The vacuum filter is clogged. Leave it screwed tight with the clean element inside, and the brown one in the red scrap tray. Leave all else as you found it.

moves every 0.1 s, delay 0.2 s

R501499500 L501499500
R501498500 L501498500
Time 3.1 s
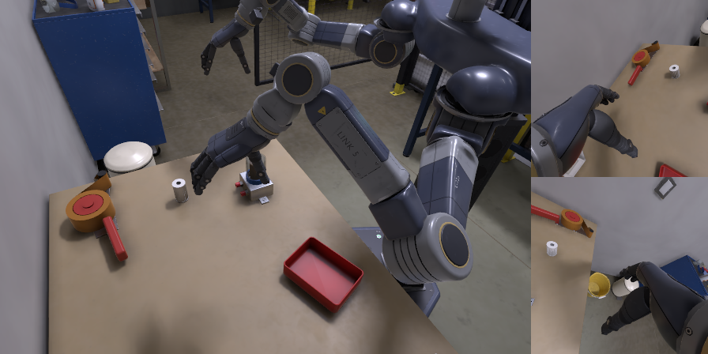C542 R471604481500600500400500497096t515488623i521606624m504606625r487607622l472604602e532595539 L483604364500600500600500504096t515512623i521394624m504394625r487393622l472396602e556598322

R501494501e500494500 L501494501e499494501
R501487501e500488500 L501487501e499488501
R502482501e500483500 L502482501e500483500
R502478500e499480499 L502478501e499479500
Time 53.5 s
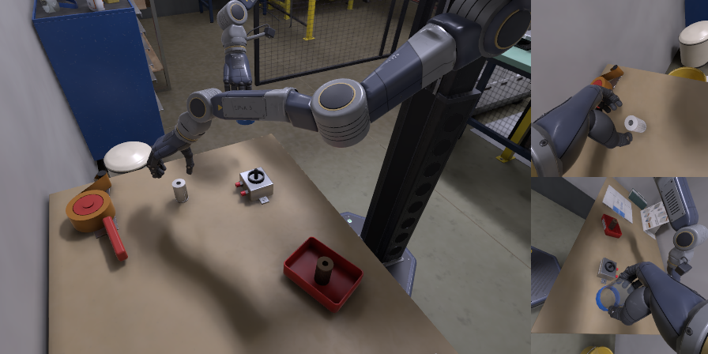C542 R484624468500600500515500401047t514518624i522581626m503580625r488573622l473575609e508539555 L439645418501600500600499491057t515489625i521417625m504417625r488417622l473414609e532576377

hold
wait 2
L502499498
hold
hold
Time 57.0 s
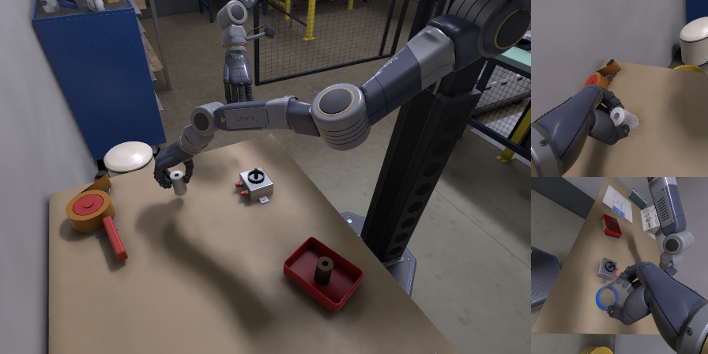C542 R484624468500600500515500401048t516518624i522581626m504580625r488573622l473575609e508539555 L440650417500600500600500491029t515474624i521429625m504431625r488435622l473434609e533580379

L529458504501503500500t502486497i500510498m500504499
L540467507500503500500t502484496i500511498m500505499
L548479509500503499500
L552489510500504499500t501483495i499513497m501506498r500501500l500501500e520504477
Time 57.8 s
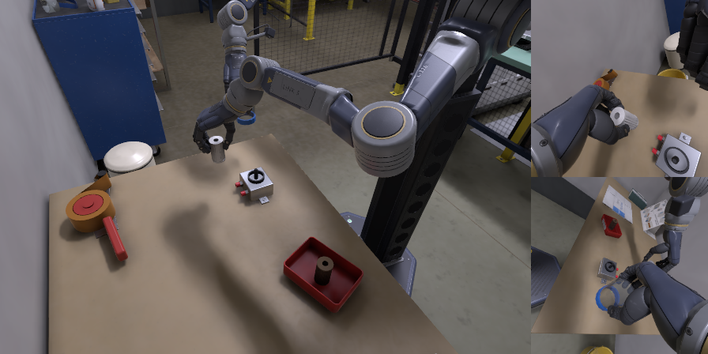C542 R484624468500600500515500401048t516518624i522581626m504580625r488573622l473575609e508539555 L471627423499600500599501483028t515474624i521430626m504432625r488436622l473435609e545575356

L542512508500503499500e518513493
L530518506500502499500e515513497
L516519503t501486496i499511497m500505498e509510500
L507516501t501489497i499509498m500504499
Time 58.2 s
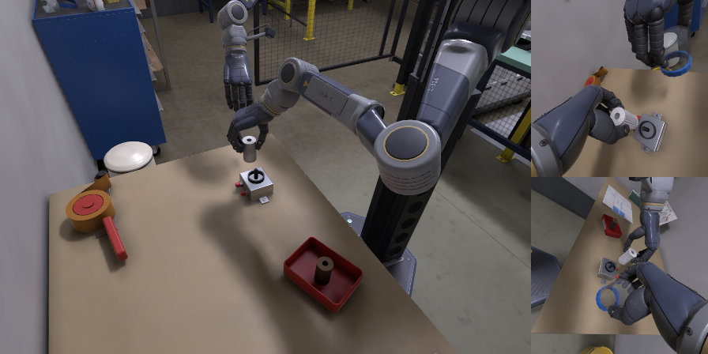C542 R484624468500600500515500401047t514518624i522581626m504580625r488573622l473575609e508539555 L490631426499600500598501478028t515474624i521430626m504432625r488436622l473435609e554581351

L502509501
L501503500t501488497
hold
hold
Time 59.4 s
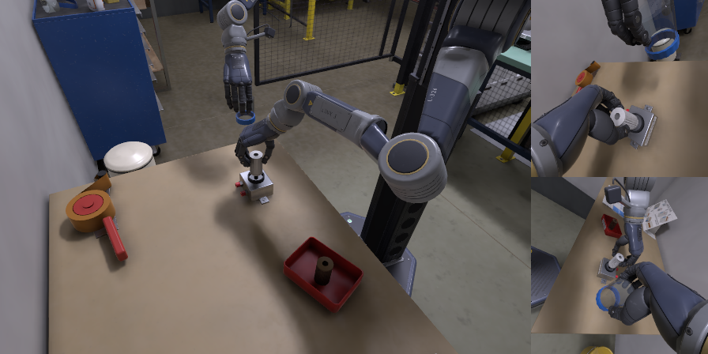C542 R484624468500600500515500401047t514518624i522581626m504580625r488573622l473575609e508539555 L493644427500600500598500478029t515475624i521430625m504432625r488436622l473435609e559587353

L502509499t502484496i500511497m500505498e500500500
Rt505540486 Lt502482495i500512497
Li499512497
hold
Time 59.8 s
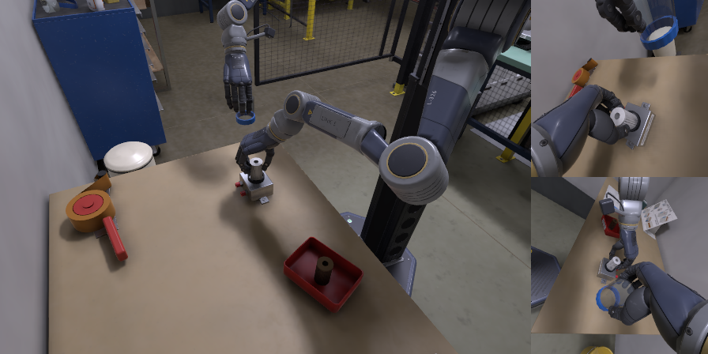C542 R484624468500600500515500401047t514518624i522581626m504580625r488573622l473575609e508539555 L493649427500600500598500478028t516474624i521430625m504432625r488436622l473435609e560589354

Lt501487497i499509498m501504499
Lt500496499i500503499m500501499
Lt500501500i500499500m500499500r500499500l500499500
Lt500502500i500498500m500498500r500497500l500497500
Lt500503500i500497500m500497500r500496500l500496500
Lt500504500i500496500m500496500r500495500l500495500
Lt500508500i500493500m500492500r500489500l500487500
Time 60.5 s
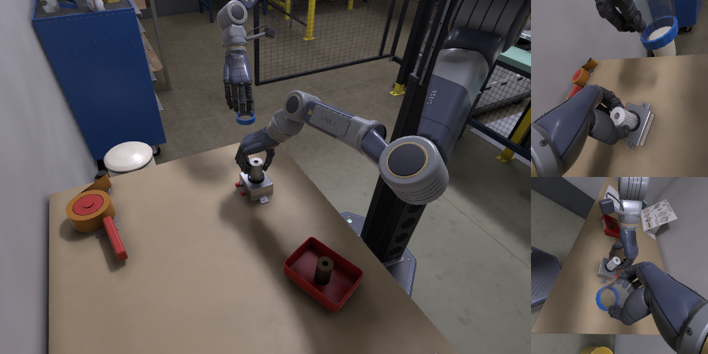C542 R484624468500600500515500401047t515518624i522581626m504580625r488573622l473575609e508539555 L493649427500600500598500478032t516475624i521428625m503430625r488435622l473434609e560589353

Li500496500m500494500r500489500
hold
Lm501499500
L501498500
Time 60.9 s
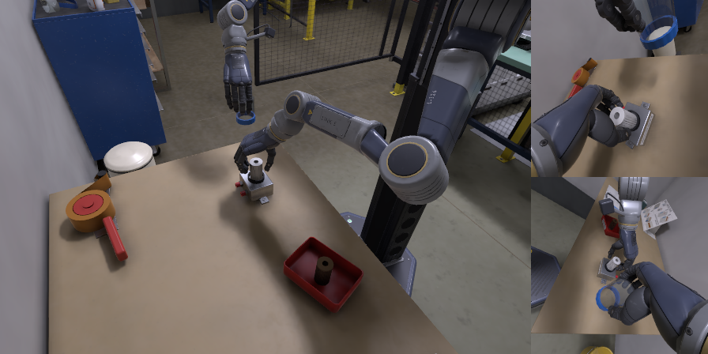C542 R484624468500600500515500401047t515518624i522581626m504580625r488573622l473575609e508539555 L493649427500600500598500478045t515482624i521422625m503423625r488425622l472422610e560589353

R502499497500498500500 L501491500
R502499494500494500500 L501483500
R503499491500490500500 L501474499
R503499490500488501500 L502466498
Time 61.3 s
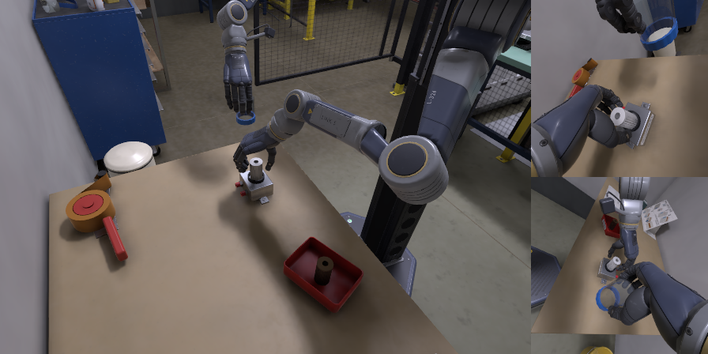C542 R484624467500600500516500401047t515518624i522581626m504580625r488573622l473575609e507539554 L493648427500600500598500478047t515484624i521422625m504422625r488421622l472420609e559589353

R504499488500485501500 L504460492500501500500e497480487
R504498486500483500500 L508460484e504477481
R505498485500482500500 L514468471e519480476
R505498484500482500500 L518479461500501500500e533483472
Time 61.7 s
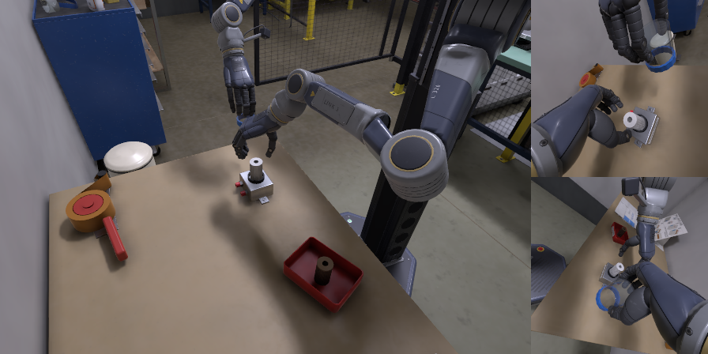C542 R484624463500600500533500406047t515518624i522581626m504580625r488573622l473575609e503542550 L493634425500600500597500478047t515484624i521422625m504422625r488421622l472419609e558583350

R505498484501482500500 L520490456e543485472
R504498485501482500500 L521497454500501500500e548485476
R504499486500483500500 L522499454
R504499486500483500500 L521500455500501499500
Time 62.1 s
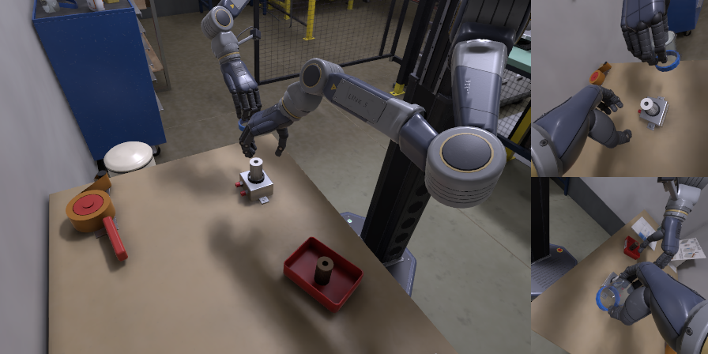C542 R486623456500600500558500418047t515518624i522581626m504580625r488573622l473575609e497545541 L500624410499600500597501476047t515484624i521422625m504422625r488421622l472419609e571575339

R504498486500482500500 L520500457
R504498486500482500500 L519500459500501500500e542476492
R504499486500482500500 L516499465e536477494
R504499486500482500500 L513499471500501500500
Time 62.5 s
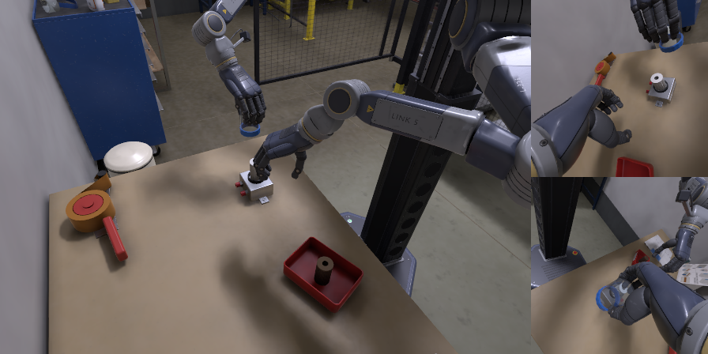C542 R487623450500600500577500437047t515518624i522581626m504580625r488573622l473575609e492547530 L509624390500600500597500475047t515484624i521422625m504422625r488421622l472419609e593568331

R503499486500482500500 L510500479
R503499486500482500500 L507500485
R504499486500483500500 L504499493
R504498486500483501500
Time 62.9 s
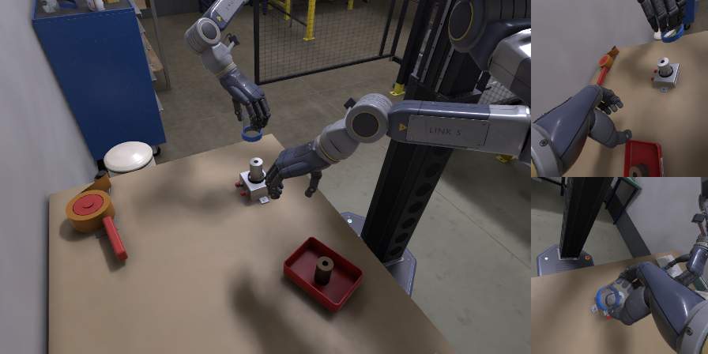C542 R488623443500600500592500460047t515518624i522581626m504580625r488573622l473575609e488548518 L514624377500600500596501474047t515484624i521422625m504422625r488421622l472419609e606560330

R504498487500482501500
R504499487500482500500
R504499486500482500500
R504499486500482500500
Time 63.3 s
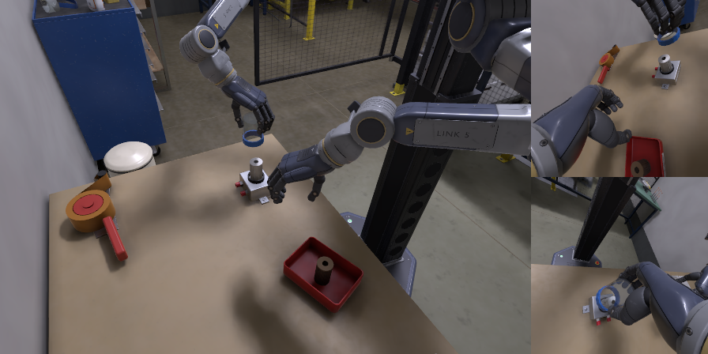C542 R490622437500600500599500486047t515518624i522581626m504580625r488573622l473575609e486549505 L515624375500600500596500474047t515484624i521422625m504422625r488421622l472419609e608559330

R503498487500482500500
R504499487500482500500
R504501488500483501500
R503505490500483501500
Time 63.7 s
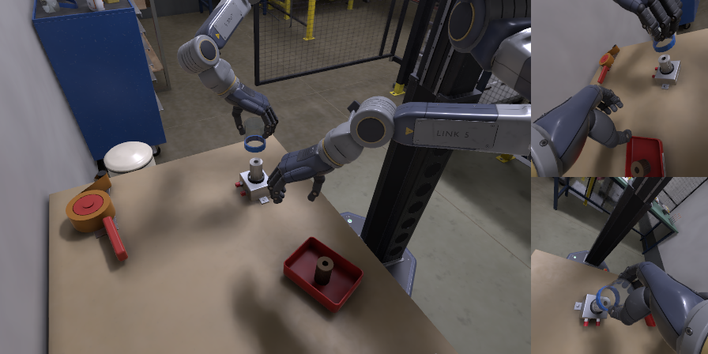C542 R491622430500600500599500514047t515518624i522581626m504580625r488573622l473575609e487549492 L515624375500600500597500474047t515484624i521422625m504422625r488421622l472419609e608559330

R502512495500482500500
R502519499500482500500
R501523500499482500500
R501524501499482500500
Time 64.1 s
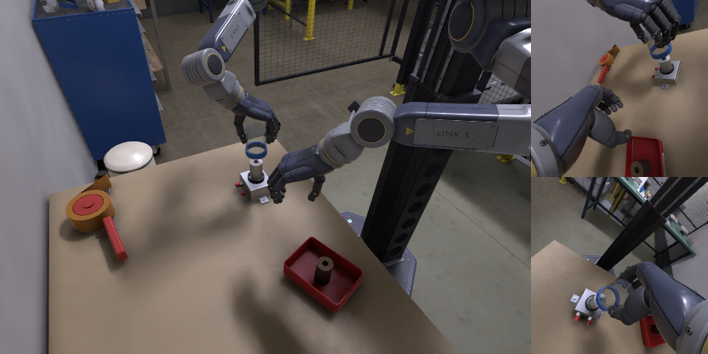C542 R492624426500600501593500536047t515518624i522581626m504580625r488573622l473575609e490551480 L515624375500600500597500474047t515484624i521422625m504422625r488421622l472419609e608559330

R502523501500483500500
R501522501500483501500
R501519501500485501500
R501516501500488500500
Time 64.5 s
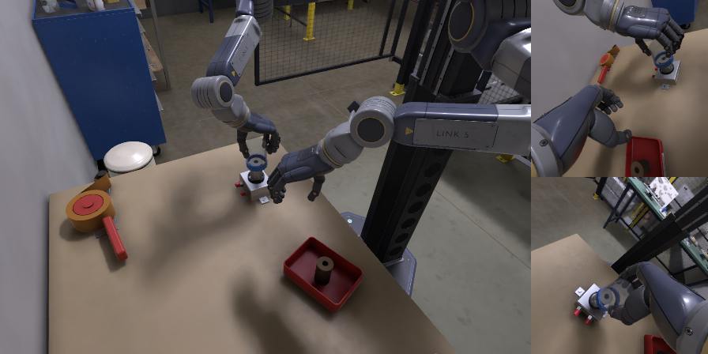C542 R492635425500600500578500562047t515518624i522581626m504580625r488573622l473575609e493556472 L515624375500600500597500474047t515484624i521422625m504422625r488421622l472419609e608559330

R501512502500491500500
R501507502500494501500
R501503501
hold
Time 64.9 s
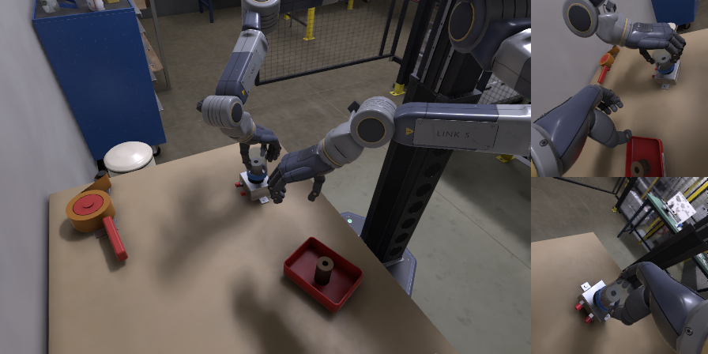C542 R492643425500600500565500576047t515518624i522581626m504580625r488573622l473575609e496559467 L515624375500600500597500474047t515484624i521422625m504422625r488421622l472419609e608559330

hold
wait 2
Rt506540486i498474494
R501499503 L500500503
hold
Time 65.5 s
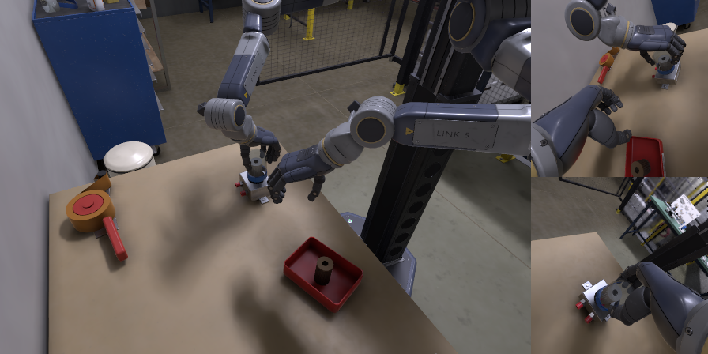C542 R492644425499600500563500578047t515518624i522581626m504580625r488573622l473575609e497560467 L515624375500600500597500474047t515484624i521422625m504422625r488421622l472419609e608559330

hold
hold
R500501503
R500502504t502540486
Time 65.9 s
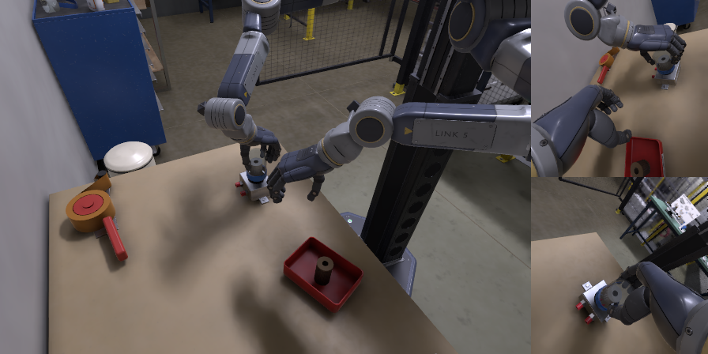C542 R492643426499600500563500578048t517518624i521581626m503580625r488573622l473575609e496560467 L515624376500600500597500474047t515484624i521422625m504422625r488421622l472419609e608559330

R500503504
R501504503
R501504502
R501502501500503499500
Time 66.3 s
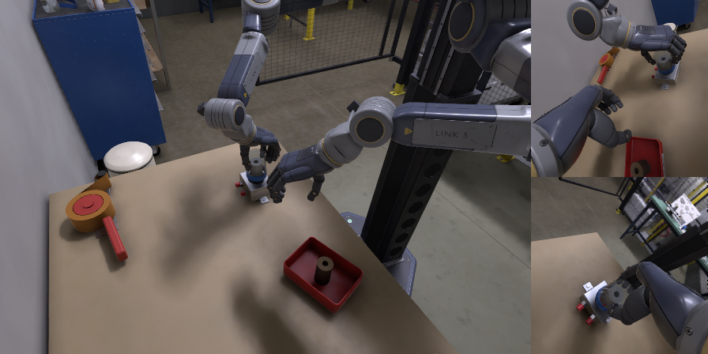C542 R492644426499600500563500578048t516518624i521581626m503580625r488573622l473575609e496560468 L515624376500600500597500474047t515484624i521422625m504422625r488421622l472419609e608559330

R502501501499522499500
R502502502499543500500
R502502502500552500500
R502502502500554500500
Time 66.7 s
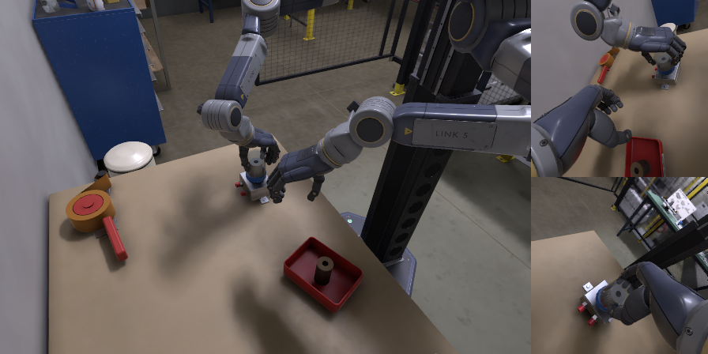C542 R492645427500600500573500569047t516518624i521581625m503580625r488573622l473575609e496561470 L515624375500600500597500474047t515484624i521422625m504422625r488421622l472419609e608559330

R502502502499555500500
R502502502499555500500
R502502502500555499500
R503502502500555499500t502541486i500475495
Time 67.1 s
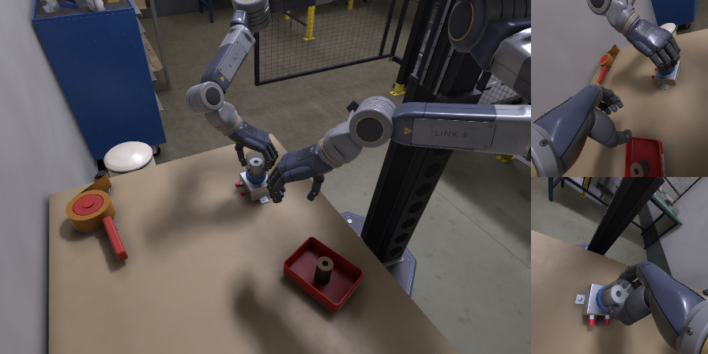C542 R491646427499600500600501497047t516517624i521581625m503579625r488573622l473575609e490564489 L515624376500600500596500474047t515484624i521422625m504422625r488421622l472419609e608559330

R503502502499555500500
R503502501499553500500
R503502501500545500500
R502502500500536500500e495467503
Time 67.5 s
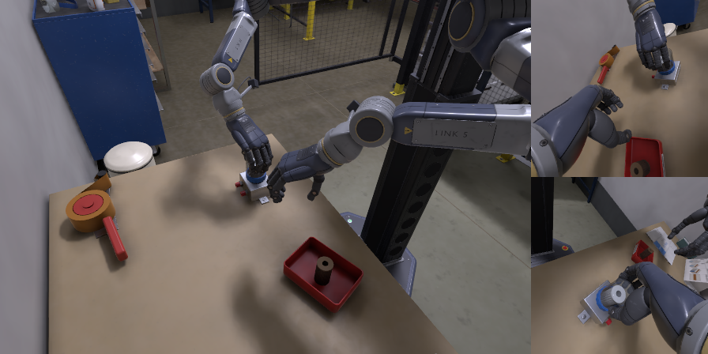C542 R492646428500600501566501425047t513518624i522580625m504580625r488573622l473575609e489564513 L515624376500600500597500474047t515484624i521422625m504422625r488421622l472419609e608559330

R503502500500532500500t507540486e491449478
R503502500500526500500e493441458
R502502500500516500500
R502501500500510500500t509541486i497476495
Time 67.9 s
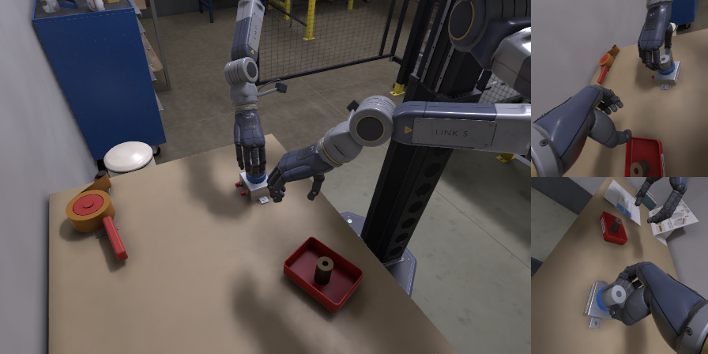C542 R492646428500600501514501401047t511518624i523580625m504580625r488573622l473575609e487548515 L515624376500600500597500474047t515484624i521422625m504422625r488421622l472419609e608559330

R503501500500508499500 L501499501
R502501500500508499500e502488480
R501501499499508500500e501495488
R501501499500508501500e500501495
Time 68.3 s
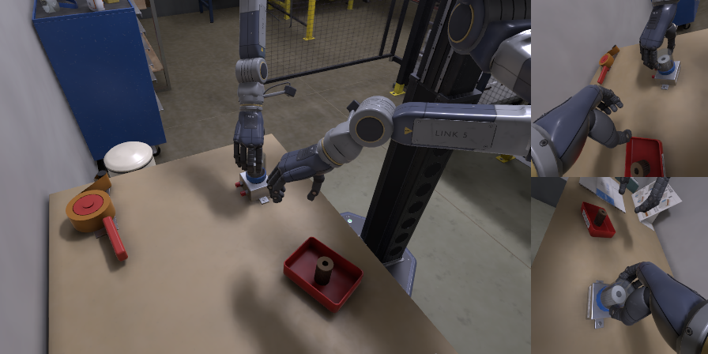C542 R492646428500600500495500400047t513518624i522580625m504580625r488573622l473575609e487533501 L515624376500600500596500474047t515484624i521422625m504422625r488421622l472419609e608560330

R502501500501507501500
R502501501501508500500e500502497
R502501501500508500500
R502501500500507500500
